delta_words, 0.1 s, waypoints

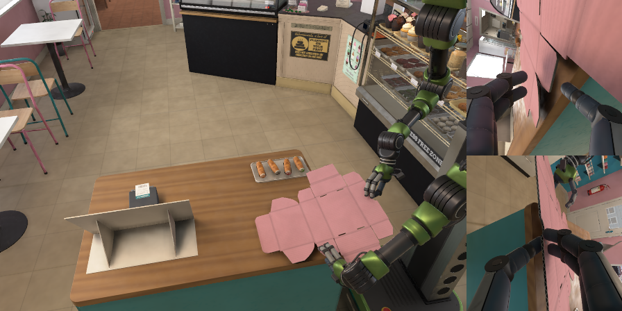R 505 998 986, -59 44 -68, -53 -84 -9, 0, tips 0 -6 144, 12 7 145, -12 10 145. L 290 1074 767, -29 35 89, 31 92 -25, 45, tips 0 31 146, 12 -30 147, -12 -30 147. Base. Camera 1123, -3 62 79, 100 4 0

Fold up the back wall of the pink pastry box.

R left 1 down 1 near 1 tipleft 1t500527483i500479489m500479489 L left 8 away 26 tipleft 1 close 7t500496500i500504500m500504500 B500500500
